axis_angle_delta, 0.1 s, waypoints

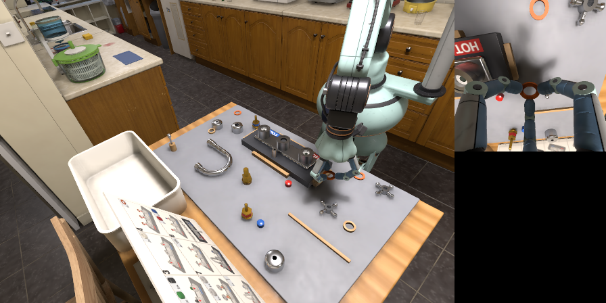R 435 184 942, 1 1 -100, 62 79 1, 27, tips 0 -22 132, 18 11 132, -18 9 132. Base. Camera 896 406 1472, -41 -63 -66, -77 62 -12

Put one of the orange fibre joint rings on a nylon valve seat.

position: -2.0 -6.1 1.4; rotation: -0.18 0.13 0.97 2.3; gripper: 1.3; thumb: 0.0 0.2 -0.1; index: -0.3 -0.2 -0.1; middle: 0.4 -0.2 -0.2
base: 0.0 0.0 0.0
